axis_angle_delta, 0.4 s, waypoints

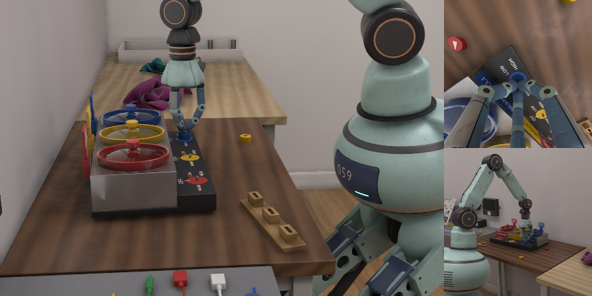R 323 -247 75, -1 1 -100, -17 99 1, 3, tips 0 -10 146, 8 4 147, -8 5 147. Base. Camera 833 955 456, -43 -85 -32, -89 45 0

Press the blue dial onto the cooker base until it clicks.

position: -0.1 0.1 -1.3; gripper: 0.0; thumb: 0.0 0.6 -0.2; index: -0.9 -0.5 -0.4; middle: 0.8 -0.5 -0.4
base: 0.0 0.0 0.0
